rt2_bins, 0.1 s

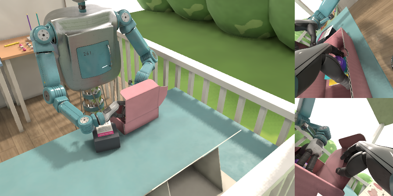R 482 -20 886, 15 85 -50, 8 49 87, 30, tips 15 24 124, 21 70 126, 3 70 125. L 391 45 776, 1 -2 -100, -31 95 -2, 96, tips 15 12 123, 21 -106 124, 4 -106 125. Base. Camera 1355 -551 1628, -67 50 -55, 61 79 -2

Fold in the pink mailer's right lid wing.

0 127 126 128 128 128 128 183 128 129 128 128 125 128 128 126 127 128 128 129 128 128 128 7 128 121 130 128 133 129 128 130 127 128 128 128
